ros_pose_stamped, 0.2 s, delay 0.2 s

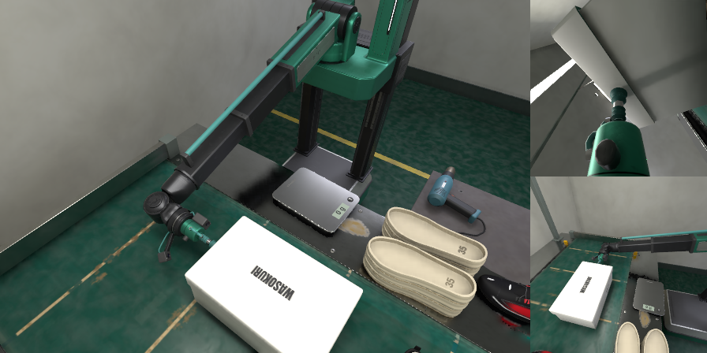R 911 199 888, 0 100 0, -32 0 -95, 0. Camera 1179 544 1547, -56 -42 -71, -60 80 0
pose: {position: {x: 0.9114, y: 0.1994, z: 0.8884}, orientation: {x: -0.699, y: 0.117, z: 0.116, w: 0.696}}
gripper: {position: 0.0000}

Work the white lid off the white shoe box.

pose: {position: {x: 0.9115, y: 0.1997, z: 0.8837}, orientation: {x: -0.698, y: 0.116, z: 0.117, w: 0.697}}
